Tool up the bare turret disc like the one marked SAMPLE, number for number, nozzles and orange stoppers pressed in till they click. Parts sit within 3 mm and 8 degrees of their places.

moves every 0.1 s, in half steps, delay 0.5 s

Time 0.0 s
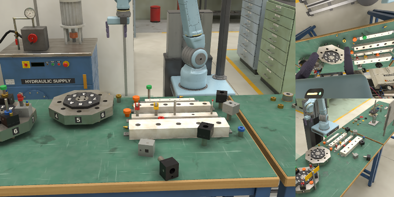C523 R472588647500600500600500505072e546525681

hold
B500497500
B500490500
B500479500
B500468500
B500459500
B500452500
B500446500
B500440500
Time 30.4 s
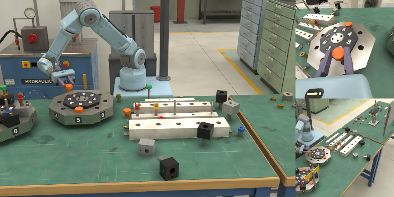C523 R408633594557527422419499441032e431557628

hold
hold
R500504504
R500508504500500498500
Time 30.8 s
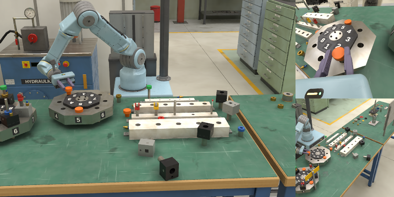C523 R408635594557527422420499441032e431558627

R498510502
R498510500
R500512500
R500512500
R502514500
R502516500
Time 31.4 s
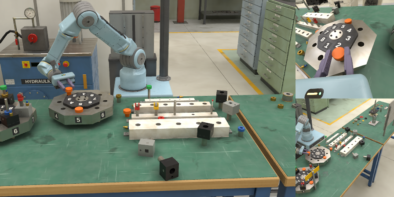C523 R408636594557526422420500441032e430558627

R502512500
R502512498
R502512498
R502510498
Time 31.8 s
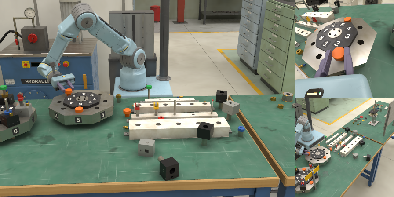C523 R407639595557526422419499441032e428560627

R502510498
R502512498
R502516498
R502518498
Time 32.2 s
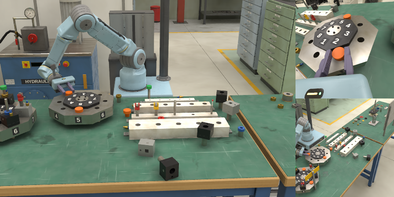C523 R407641595557526422419499441032e427562626

R502520498
R500502498502500502500
hold
hold
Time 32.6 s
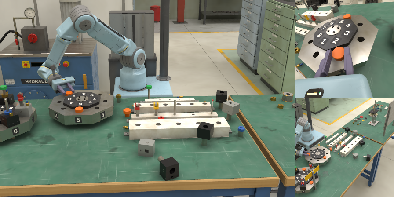C523 R407641595557525422419500441032e426562626

hold
hold
hold
R502498498502500502500
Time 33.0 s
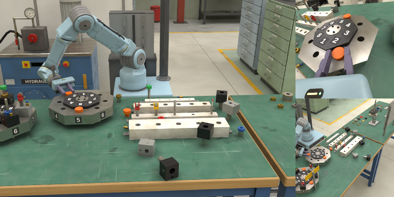C523 R407641595557525422419500441032e426562626

R502496498
R502496498500500502500
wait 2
R502498498
R502500498498500500510
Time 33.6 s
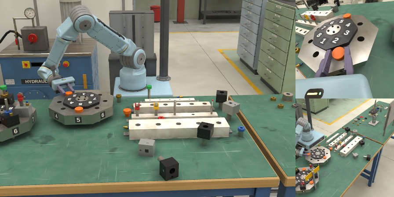C523 R407641595557526422419500441032e427562626

R502500498500500500506
hold
R502500500
hold
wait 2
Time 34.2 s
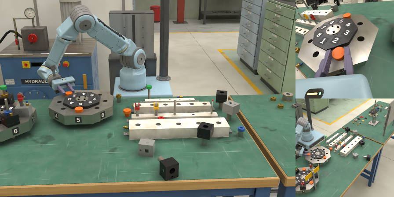C523 R407641595557527422419500441039e427562626

hold
hold
R500500500
R500496498
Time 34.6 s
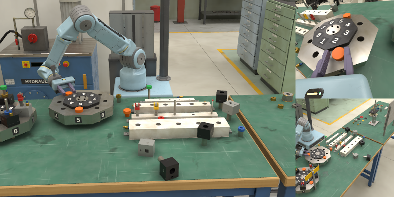C523 R407641594557527422419500441038e427562626

R500480498
R506462499500498504504
R531458491504494517500
R558464480511488529500
R577480472514482540500e607442497
R585496473518480544500e603440517
R589504473520478544500e595440534
R591504471520474544500e586442547
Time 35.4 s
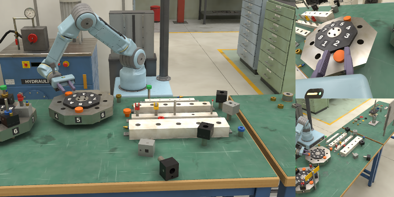C523 R408636594557529423420498440042e434556627

R594506470521470546500e577448554
R600510468525466549500e567458551
R604516467527462547500e556472538
R604520467529458545500e561490510
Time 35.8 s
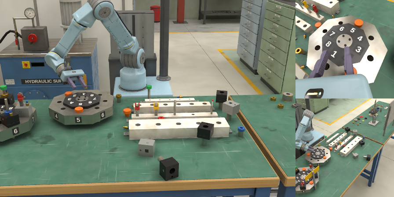C523 R426633588554554436432483428042e456543629

R600526468530458541500
R589530471527462535500
R575532476523468527500
R556528482518476518500
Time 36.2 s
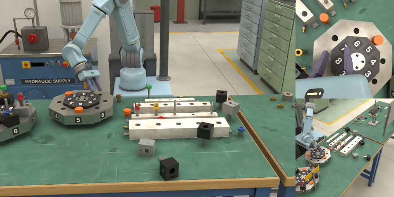C523 R447634581544580459459477412042e471534640

R537522488513484511500
R525514493509490507500
R517510496506492505500
R506504499
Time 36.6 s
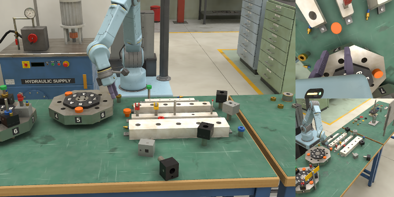C523 R466639575528595485490488401042e482536636

R502500500
hold
hold
hold
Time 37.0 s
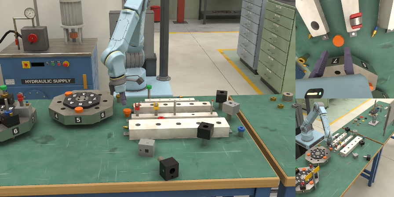C523 R476644572519598499505498400042e491541630

R504526498
R508548499500502500500
R508546499
R504528500
R502516504
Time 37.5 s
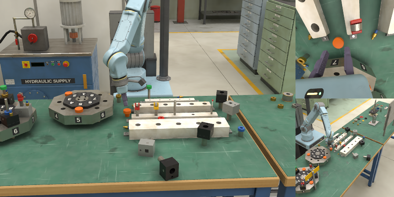C523 R477645571518598501507499400042e492541629

R501508506
R501502506
hold
hold
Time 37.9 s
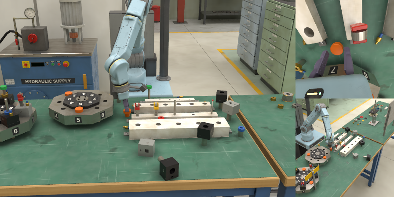C523 R478652571518598501506500400042e493544625

R500500500500502500479
hold
hold
hold
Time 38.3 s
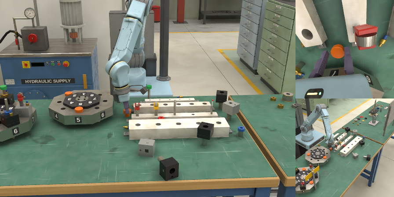C523 R479655572518598500506499400042e493545624

hold
hold
hold
hold
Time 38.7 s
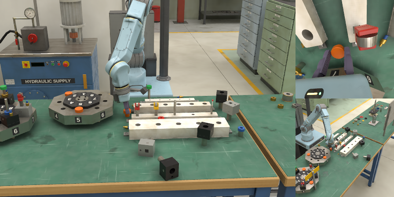C523 R479655572518598500505499400033e493545624

R500482500
R496464502500498500500
R485448512500490502500
R469436523500482502500
R451430541500472500500
